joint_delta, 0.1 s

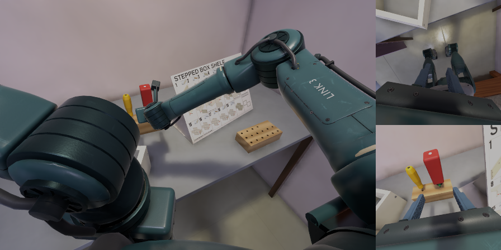R joints 98 19 -127 88 -152 55 111, 651 -100 177, 85 -3 -53, -3 -100 0, 70. L joints 119 11 -95 133 -68 72 92, 210 5 276, 2 0 -100, -43 -90 -1, 40. Torso joints 406. Base. Head -22 42. Camera 107 -31 580, 69 -28 -67, -37 -93 0

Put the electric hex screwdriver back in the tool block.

R524524504552505524498500 L495547491526492506479510 B500500500
